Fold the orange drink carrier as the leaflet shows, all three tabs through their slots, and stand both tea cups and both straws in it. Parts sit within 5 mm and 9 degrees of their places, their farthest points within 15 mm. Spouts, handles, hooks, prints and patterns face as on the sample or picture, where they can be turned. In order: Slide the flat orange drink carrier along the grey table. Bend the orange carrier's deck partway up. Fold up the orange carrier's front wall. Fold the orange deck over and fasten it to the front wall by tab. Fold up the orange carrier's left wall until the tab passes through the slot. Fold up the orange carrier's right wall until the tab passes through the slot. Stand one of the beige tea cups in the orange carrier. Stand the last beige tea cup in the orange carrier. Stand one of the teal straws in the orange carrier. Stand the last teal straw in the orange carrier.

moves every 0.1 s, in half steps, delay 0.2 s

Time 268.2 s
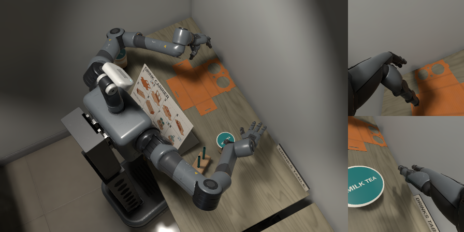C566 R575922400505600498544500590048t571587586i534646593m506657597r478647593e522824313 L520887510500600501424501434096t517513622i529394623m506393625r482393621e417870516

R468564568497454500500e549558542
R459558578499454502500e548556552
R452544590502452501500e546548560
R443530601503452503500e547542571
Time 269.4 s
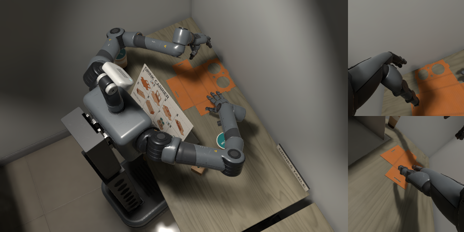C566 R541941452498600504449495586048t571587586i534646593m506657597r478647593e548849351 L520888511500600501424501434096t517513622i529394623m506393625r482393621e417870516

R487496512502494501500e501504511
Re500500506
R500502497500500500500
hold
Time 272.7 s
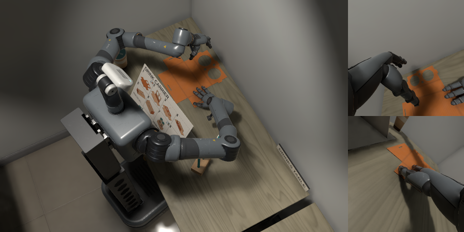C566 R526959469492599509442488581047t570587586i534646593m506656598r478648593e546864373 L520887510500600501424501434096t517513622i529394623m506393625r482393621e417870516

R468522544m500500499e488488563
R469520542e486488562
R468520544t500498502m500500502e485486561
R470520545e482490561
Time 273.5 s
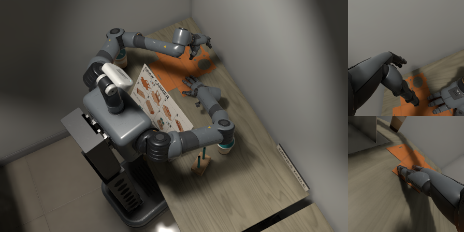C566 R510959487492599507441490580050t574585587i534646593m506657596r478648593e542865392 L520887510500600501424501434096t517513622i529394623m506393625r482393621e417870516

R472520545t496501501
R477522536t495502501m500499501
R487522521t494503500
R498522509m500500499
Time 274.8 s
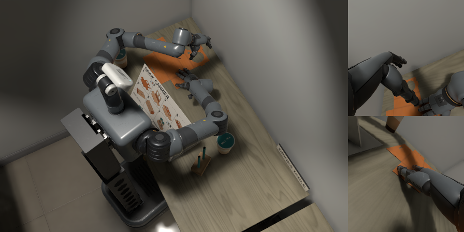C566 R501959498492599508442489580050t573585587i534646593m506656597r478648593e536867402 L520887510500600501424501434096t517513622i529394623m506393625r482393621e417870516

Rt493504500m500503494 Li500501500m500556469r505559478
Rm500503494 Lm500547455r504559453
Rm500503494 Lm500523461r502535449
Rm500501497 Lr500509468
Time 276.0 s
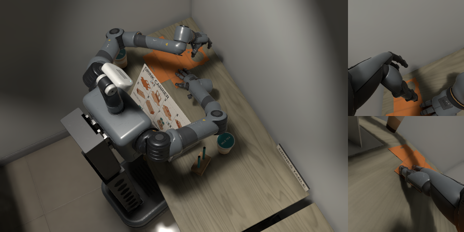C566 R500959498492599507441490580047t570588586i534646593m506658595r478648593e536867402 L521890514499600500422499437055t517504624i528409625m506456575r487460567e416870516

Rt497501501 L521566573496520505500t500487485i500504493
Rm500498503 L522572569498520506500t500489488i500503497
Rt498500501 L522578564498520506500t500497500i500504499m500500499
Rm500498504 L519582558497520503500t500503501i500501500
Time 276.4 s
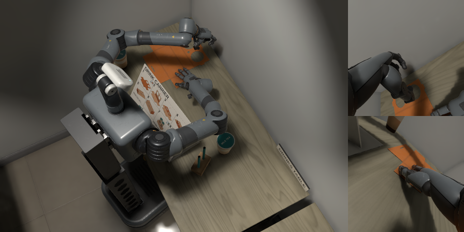C566 R500959498492599507441489580047t570588586i534646593m506657596r478648593e536867402 L526903531494600498413494451030t517487611i527423609m506456575r487460567e417871516

L517586551497520503500t500501499i500501500
L514590546497520503500t501493496i500505498m500500498r500500498
L512590539499520504500t500498497i500499500m500500501r500500501
Rt498500501 L511582528499516504500t500499500i500501500m500500501r500500501
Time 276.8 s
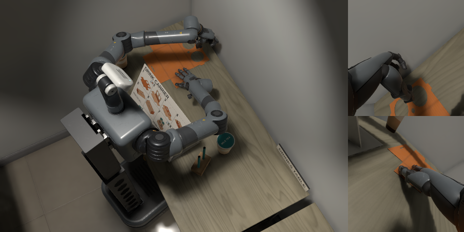C566 R500959498492599508441489580047t570588586i534646593m506657597r478648593e536867402 L530921542489599497407489465028t517486610i526426609m506456574r487460567e424873513

Rt499500502m500497504 L508570518499510502500t499501499i500497501r500500501
L503566508
L500558503
L500546503
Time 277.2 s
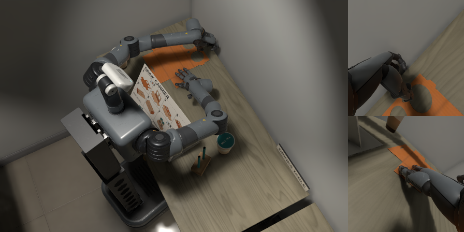C566 R500959498492599508442489580047t570588586i534646593m506657597r478648593e536867402 L531938547487599497404486476025t517483608i526426609m506456575r487460567e432876509

L500530503
Rt500498501 L502514501
hold
Rt500497502m500496503
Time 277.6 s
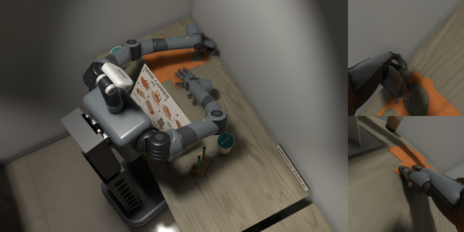C566 R500959498492599508442489580047t570588586i534646593m506657597r478648593e536867402 L531946547487599497404486475025t517483607i527425609m506456575r487460567e435879506

Rt500498501
hold
Rt499500501m500496505
Rm500495507
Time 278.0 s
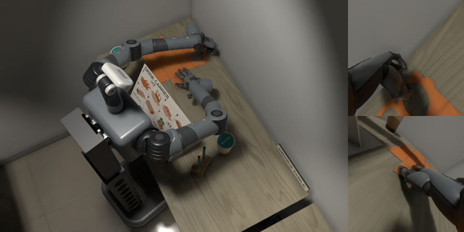C566 R500959499492599508441489580048t571587586i534646593m506656597r478648593e536867402 L531946547487599497404487475025t517483607i527425609m506456575r487460567e435879506

L500504503
Rt498500502m500495506
Rt499499502m500496505 L502506504
L502504504
hold
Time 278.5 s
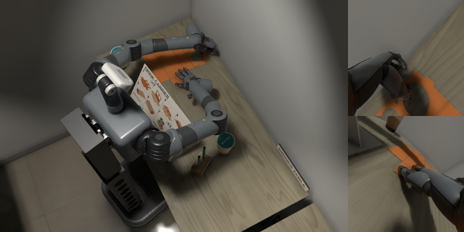C566 R500959499492599508442489580048t571587586i534646593m506656597r478648593e536867402 L531946547487599497404487475025t517483607i527425609m506456575r487460567e435879506

hold
Rm500497505 L502512504
L503522505
L503526505
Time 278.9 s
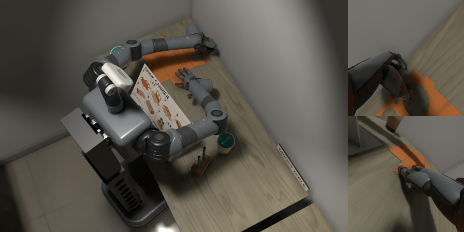C566 R500959499492599508442489580048t571587586i534646593m506656597r478648593e536867402 L531946547487599497404487475025t517483607i527425609m506456575r487460567e435879506

L503524503500502500500
L500522503
L499518502
L500512503
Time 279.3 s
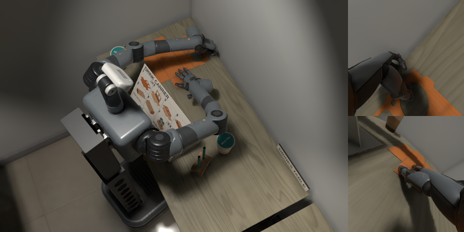C566 R500959498492599508442489581048t571587586i534646593m506656597r478648593e536867402 L532951548487599497404486476025t517483607i527425609m506456575r487460567e438880504

Rt500499502
Li500499501
hold
L496510502
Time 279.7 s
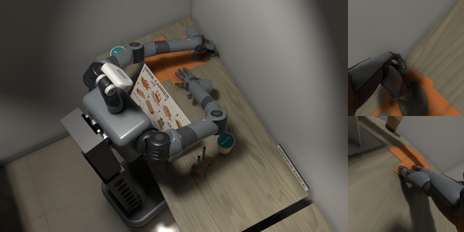C566 R500959498492599508442489581047t571588586i534646593m506656598r478648593e536867402 L532952548487599497404487476025t517483607i526426608m506456575r487460567e438880503

L491510498i500498502
Rm500497504 L484508494e474506515
L480510493e472504518
Rt501498502 L480510493
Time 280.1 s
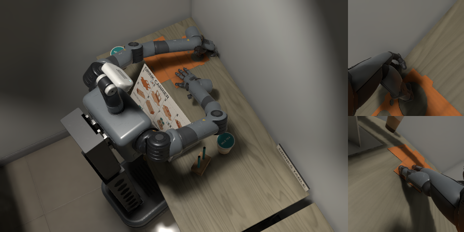C566 R500959499492599508442489581047t571588586i534646593m506656598r478648593e536867402 L531952547488599497404487476025t517483607i527425609m506456575r487460567e437881504

Rm500497503 L484506494
Rm500497503 L487498497
Rt500498502 L493490499
Rm500497502 L496482499i500502500
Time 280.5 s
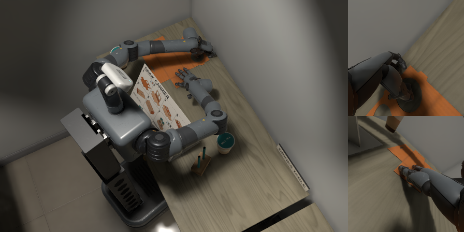C566 R500959499492599508442489581046t570588586i534646593m506656598r478648593e536867402 L527951545488599497404487476026t517483607i527424610m506456575r487460567e431881507

Rt500498502m500497501 L494476500i500504499
Rt501497502m500498500 L491472498498500499500
Rm500499499 L488464495500500494500i499506498
Rt501497502 L481460492502500491500i499507498
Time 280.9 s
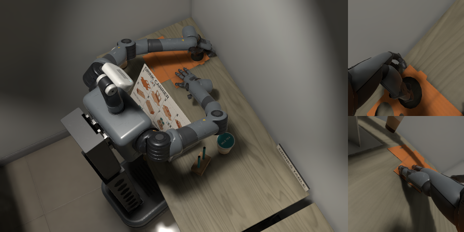C566 R500959499492599509442489580047t571588586i534646593m506656598r478648593e536867402 L526946545487599497404487476027t517483607i527421611m506456575r487460567e427881508

Rm500499502 L472458487502502491500i499507497
L466460481501502490500i499509497
Rm500498504 L457466476502502488500i499510497
Rt499498502 L450474473502502488500
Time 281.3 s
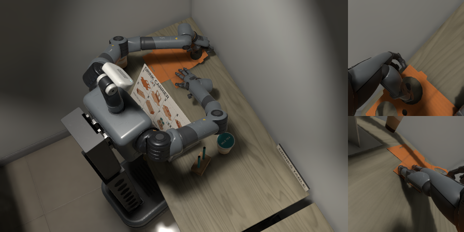C566 R500959499492599507442489581048t572586586i534646593m506656596r478648593e536867402 L523936543495600499403495475028t517483607i527421610m506456575r487460567e417880512

L445480472502500488500i499508498
Rm500497504 L442490472502500488500
L440502472503502487500i500504500
L441512473503502487500i500502501
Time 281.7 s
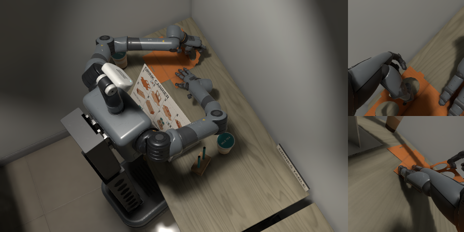C566 R500959498492599507442489581049t571586586i534646593m506657596r478648593e536867402 L513929537505600502403506475024t517483607i526428607m506456575r487460567e401880513

Rm500497505 L444518473502500486500i500498502
L451516474502500486500i500495502
Rt497501502 L469510481
L487502494500500497500
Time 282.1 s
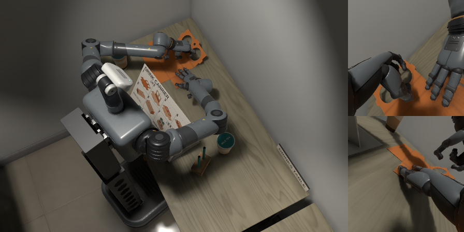C566 R500959499492599507442489581049t572586586i534646593m506657597r478648593e536866402 L502930532515599504404516476023t517483607i526430608m506456575r487460567e383881509

Rt499499503 L511486509499500502500
L525468516498500509500i500499500
L521454513498500509500
L508452506498500506500e507466519
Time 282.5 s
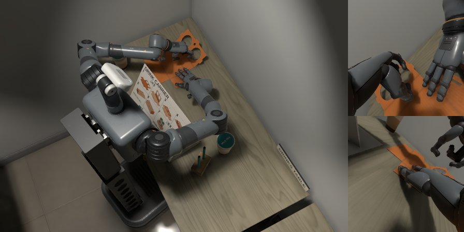C566 R500959499492599508442489581048t571587586i534646593m506656598r478648593e536866402 L499929530518598505405519476025t517483607i526426609m506456575r487460567e378880508

Rt499499502m500497503 L499458502
L494470500
L497486500
L500498503
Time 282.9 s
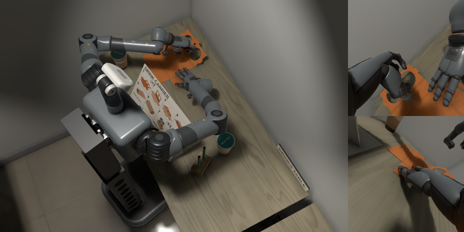C566 R500959499492599508442489581048t571587587i534646593m506656597r478648593e536867402 L500919530514599504404515476025t517483607i527425609m506456575r487460567e381874512

hold
Rt499499501
L500500503500502500500
Rm500498504 L496484499497504500500
L488468492494508500500
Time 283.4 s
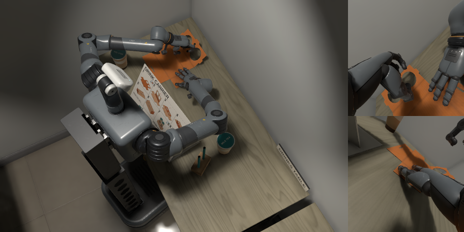C566 R500959499492599507442489581048t571587586i534646593m506656597r478648593e536867402 L500918530514599504404515476025t517483607i527425609m506456575r487460567e380873512

Rt499500502 L469458481489512501500
L451456468486516501500
L434472457485520503500
L424490451483520501500
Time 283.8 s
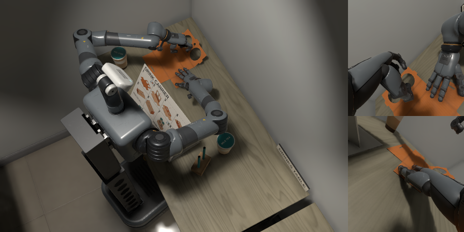C566 R500959499492599508442489581048t571587586i534646593m506657597r478648593e536867402 L495910526514599497403513482025t517483607i527425609m506456575r487460567e376866513

L422512449483520501500
L425532449483522501500
Rt500498502 L432550453482522503500
L439566461482520503500
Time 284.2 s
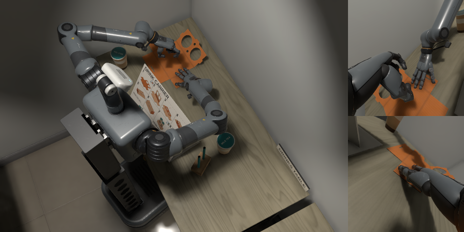C566 R500959499492599508442489581047t571588586i534646593m506657597r478648593e536867402 L478909515512598484401511496025t517483607i527425609m506456575r487460567e363849508

Rm500496504 L451580471482520503500
L463590479485520503500
Rt500498502 L475588486487518502500e501576496
Rt500498502 L487580494490514502500e510568498
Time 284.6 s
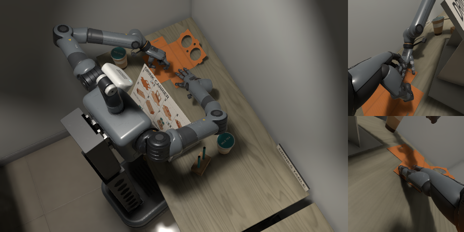C566 R500959499492599508442489581047t571587586i534646593m506657597r478648593e536866403 L465924506507595470401511510025t517483607i527425609m506456575r487460567e358848505

Rt500497502m500497505 L496572499493506502500e513558498
Rt499498502 L500564500
L499550502
Rt499499502 L500534503
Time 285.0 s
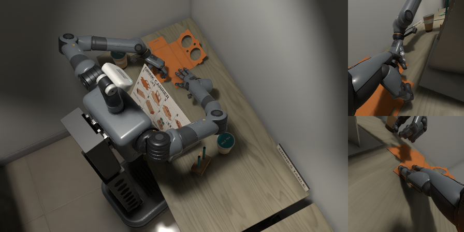C566 R500959499492599507442489581048t572587586i534646593m506657597r478648593e536867402 L463941504504593463402511518025t517483607i527425609m506456575r487460567e359863504

L502518504
hold
hold
L500502503
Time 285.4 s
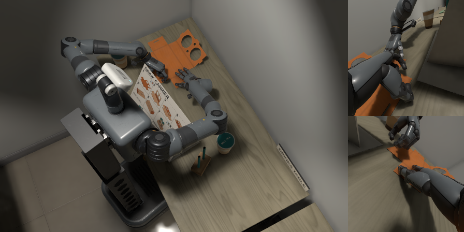C566 R500959499492599508442489581048t571586586i534646593m506656597r478648593e536866402 L463947504503593464402510517025t517483607i527425609m506456575r487460567e361869503

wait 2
Rt498500501 L500512500500502500500
Rm500496504 L500520497
L500524500
Rm500496504 L502524504
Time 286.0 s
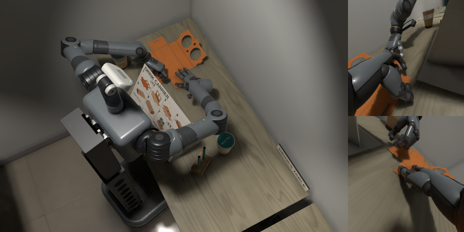C566 R500959499492599508442489581048t571587586i534646593m506656597r478648593e536866402 L462948503503593464402510518025t517483607i527425609m506456575r487460567e361869503

L502520504
L502516501
L502510501
hold
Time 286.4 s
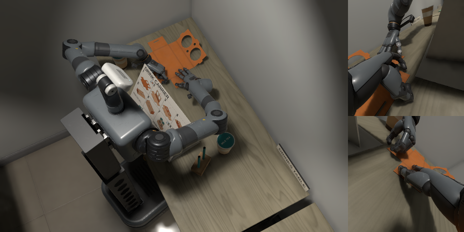C566 R500959499492599508442489581048t572586586i534646593m506656597r478648593e536867402 L462952503503593464402511518025t517483607i527425609m506456575r487460567e361873502

Rt497501502 Lt500500501
hold
L502510501
Rm500496505 L509510505
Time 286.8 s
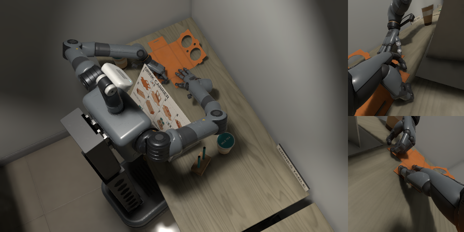C566 R500959499492599508442489581048t571587586i534646593m506656597r478648593e536867403 L462952503503593464402510518025t518482607i527425609m506456575r487460567e362873502

L516508509
Rt498500501 L522508511t498500502
L522506514t497500502
Rm500497505 L518500513
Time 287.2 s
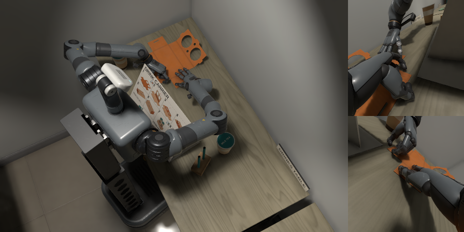C566 R500959498492599508442489581047t571587586i534646593m506656597r478648593e536867402 L464952504503593464402510518025t519482607i527425609m506456575r487460567e363874503

L518492513t495497500
Rt499500501 L519484511t495496499
L519474511t496495498
Rt501499502m500496505 L521466510t497494497
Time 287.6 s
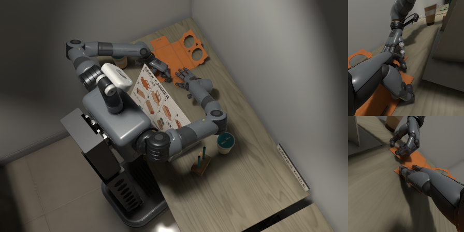C566 R500959499492599508442489581047t570588586i534646593m506657597r478648593e536867402 L466951506502593464402510518028t518486610i527425609m506456575r487460567e365875504

L522464511t497493497
Rt502497502 L528464513t498493497
Rt502497502 L524470515t502500500
L527474518
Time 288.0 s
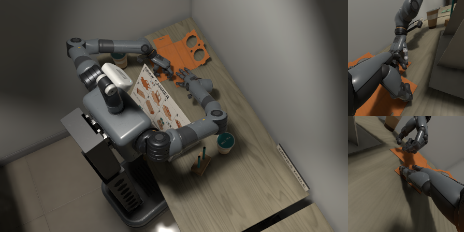C566 R501959499492599508443489581045t568590586i534646593m506657597r478648593e536866402 L471944508503593464402510518023t514481607i527425609m506456575r487460567e366873505

Rt502497502 L530478517t502502501
R501520498 L533484520e528502513
Rt503496502 L537488524t501501500
L540492527
